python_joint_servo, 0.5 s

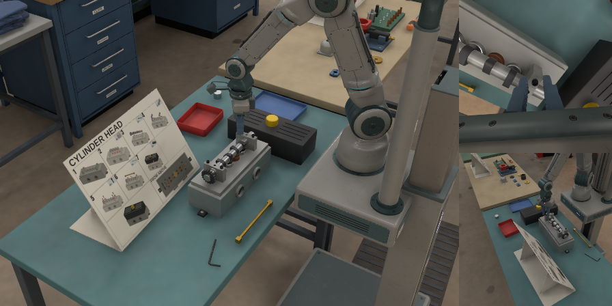R joints -34 17 -22 128 11 37 148, 435 105 159, 0 0 -100, 59 -81 0, 22. Torso joints 554. Camera -289 1296 1144, 43 -66 -61, -84 -54 0
arm.servo_j([-0.599, 0.288, -0.382, 2.225, 0.186, 0.651, 2.591])
arm.gripper.move(0.022)
torso.move(0.554)

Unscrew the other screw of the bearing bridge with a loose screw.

arm.servo_j([-0.383, 0.273, -0.136, 2.224, 0.066, 0.643, 1.542])
arm.gripper.move(0.000)
